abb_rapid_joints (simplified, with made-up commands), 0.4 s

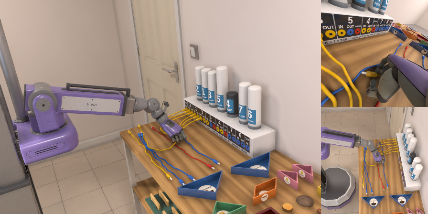R joints 3 72 25 -30 -48 86, 630 -81 -1, 22 20 -95, 38 -92 -10, 7, tips 18 30 104, 18 66 105, 6 36 86, -9 31 77, -19 32 69. Torso joints 707. Base. Camera -2 -1341 767, 37 85 -38, 89 -44 -11
MoveAbsJ [3.0,71.7,25.1,-29.7,-48.4,86.0], v10, fine, tool0;
g_MoveTo 6.7;
Set_thumb [17.8,29.6,104.0];
Set_index [17.8,66.4,105.1];
Set_middle [6.1,36.2,86.2];
Set_ring [-8.9,31.0,77.1];
Set_little [-18.7,32.3,68.8];
Set_torso [706.8];
Set_base [0.0,0.0,0.0];

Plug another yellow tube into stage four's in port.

MoveAbsJ [3.4,73.9,12.4,-28.6,-50.2,84.1], v150, fine, tool0;
Set_thumb [17.8,28.7,103.8];
Set_index [17.6,66.4,104.8];
Set_middle [5.9,36.1,85.9];
Set_ring [-8.9,31.0,78.1];
Set_little [-18.4,32.8,69.7];
Set_base [-0.1,0.0,0.0];
